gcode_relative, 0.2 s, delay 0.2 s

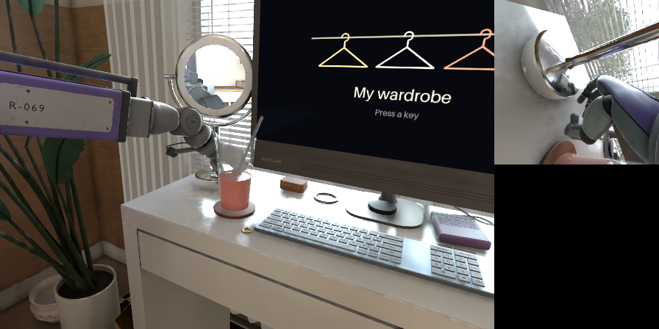R 335 -573 25, -25 -36 -90, 77 -63 3, 8, tips 17 28 104, 18 67 105, 6 36 87, -9 32 78, -18 32 70. Camera -445 -394 335, 92 -25 -30, -26 -97 2

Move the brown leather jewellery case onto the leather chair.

G91 G1 X12.3 Y0.2 Z-0.8 A1.6 B-1.0 C1.3 S8.6
